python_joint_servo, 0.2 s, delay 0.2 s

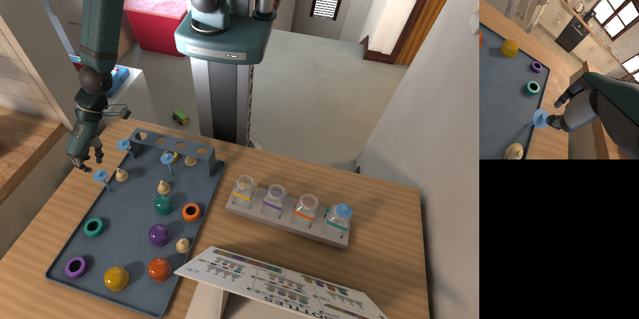R joints 19 38 110 -7 0, 610 -178 152, 3 -1 -100, 94 -33 3, 9, tips 15 30 125, 15 64 126, 6 43 74. Torso joints 708. Base. Camera 983 313 812, -59 -12 -80, -23 97 2
arm.servo_j([0.339, 0.660, 1.923, -0.120, 0.003])
arm.gripper.move(0.009)
arm.move_thumb(0.015, 0.030, 0.125)
arm.move_index(0.015, 0.064, 0.126)
arm.move_middle(0.006, 0.043, 0.074)
torso.move(0.708)
base.move(0.000, 0.000, 0.000)

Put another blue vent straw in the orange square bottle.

arm.servo_j([0.340, 0.736, 1.909, -0.184, 0.002])
